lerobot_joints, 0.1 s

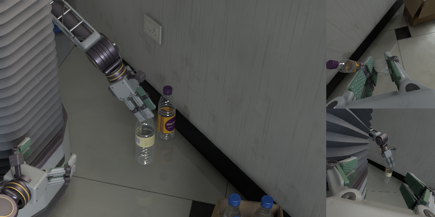R joints -9 12 -6 75 98 -88 72, 355 -89 344, -4 100 -7, 99 3 -12, 112. L joints -15 25 -22 96 -11 -49 -128, 451 288 243, 53 15 -83, 25 -97 -1, 30. Torso joints 33. Camera 913 -864 1184, -26 76 -60, 93 35 3
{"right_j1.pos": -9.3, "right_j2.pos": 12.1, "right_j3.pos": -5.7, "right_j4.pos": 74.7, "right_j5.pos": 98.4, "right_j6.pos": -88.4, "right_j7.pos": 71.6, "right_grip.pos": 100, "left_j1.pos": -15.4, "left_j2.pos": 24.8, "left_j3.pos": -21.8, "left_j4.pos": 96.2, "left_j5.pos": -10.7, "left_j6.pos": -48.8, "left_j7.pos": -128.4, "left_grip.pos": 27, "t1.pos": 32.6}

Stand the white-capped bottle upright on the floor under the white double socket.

{"right_j1.pos": -9.2, "right_j2.pos": 12.1, "right_j3.pos": -5.7, "right_j4.pos": 74.7, "right_j5.pos": 98.4, "right_j6.pos": -88.3, "right_j7.pos": 71.7, "right_grip.pos": 100, "left_j1.pos": -16.0, "left_j2.pos": 25.6, "left_j3.pos": -21.5, "left_j4.pos": 97.6, "left_j5.pos": -10.2, "left_j6.pos": -49.4, "left_j7.pos": -128.4, "left_grip.pos": 24, "t1.pos": 32.5}
